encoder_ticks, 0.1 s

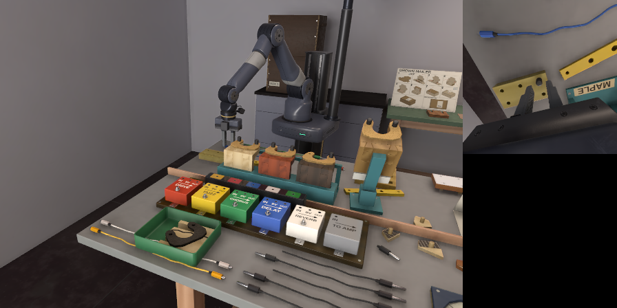R joints 12 50 78 0 53 -22, 554 -103 74, -1 1 -100, -17 99 1, 28. Torso joints 574. Base. Camera 1635 667 578, -76 -53 -38, -58 82 1
2184,2613,2936,2052,2649,1799,28,574,0,0,2048

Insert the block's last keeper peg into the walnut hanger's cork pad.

2187,2614,2938,2056,2642,1799,28,574,0,0,2048
